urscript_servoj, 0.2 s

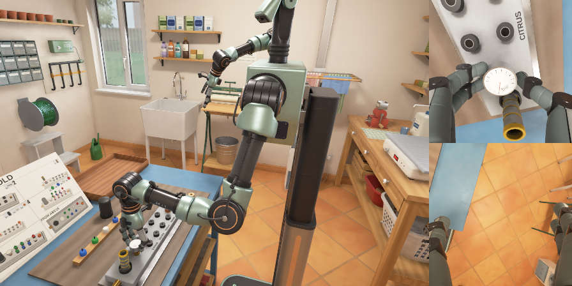R joints 1 119 137 -95 61 -59, 432 -369 444, 41 -15 -90, 32 -90 29, 126, tips 0 -75 146, 12 74 147, -12 74 147. L joints 4 22 96 23 -99 -17, 434 356 88, -1 0 -100, -94 34 1, 34, tips 0 26 145, 12 -23 146, -12 -26 146. Torso joints 907. Base. Camera 14 901 745, 25 -89 -39, -96 -28 3
servoj([0.0228, 2.0745, 2.3937, -1.6563, 1.0577, -1.0212]) # right
rq_move(0) # right
set_thumb([0.000, -0.075, 0.146]) # right
set_index([0.012, 0.074, 0.147]) # right
set_middle([-0.012, 0.074, 0.147]) # right
servoj([0.0618, 0.3836, 1.6685, 0.3927, -1.7290, -0.3047]) # left
rq_move(186) # left
set_thumb([0.000, 0.026, 0.145]) # left
set_index([0.012, -0.023, 0.146]) # left
set_middle([-0.012, -0.026, 0.146]) # left
set_torso([0.907])
set_base([0.000, 0.000, 0.0000])

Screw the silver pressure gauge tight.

servoj([0.0168, 2.0858, 2.3913, -1.6529, 1.0466, -1.0198]) # right
servoj([0.0632, 0.3881, 1.6654, 0.3974, -1.7209, -0.8042]) # left
rq_move(217) # left
set_thumb([0.000, 0.011, 0.141]) # left
set_index([0.012, -0.014, 0.144]) # left
set_middle([-0.012, -0.015, 0.144]) # left
